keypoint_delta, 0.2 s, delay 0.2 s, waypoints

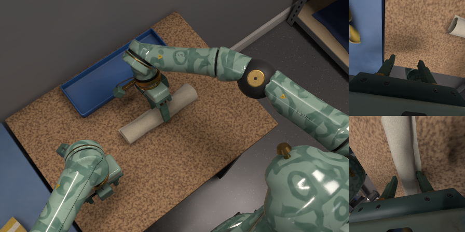R 27 1108 423, 26 91 -33, -54 42 72, 52. L -110 1005 179, 5 100 -6, 79 0 61, 61. Base. Camera 1138, 6 94 35, 100 -6 0

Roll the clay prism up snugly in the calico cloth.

R518490476472534539465501548 L500500502501500496501499496 B500500500
